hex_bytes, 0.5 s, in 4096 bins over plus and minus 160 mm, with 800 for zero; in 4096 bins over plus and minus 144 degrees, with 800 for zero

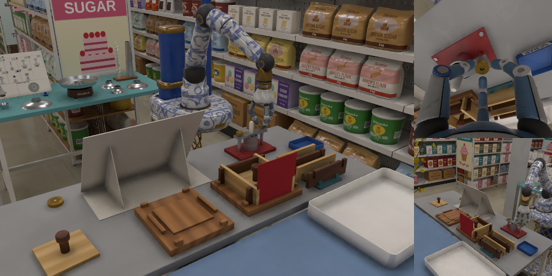R 229 580 1466, 2 100 1, 92 -1 -38, 35, tips 0 -25 147, 22 13 147, -22 12 147. Base. Camera 700, 0 41 91, 100 1 0

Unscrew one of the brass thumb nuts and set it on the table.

7FE7FB8037FF7FFB95C0E800800800800800800800800800800800800
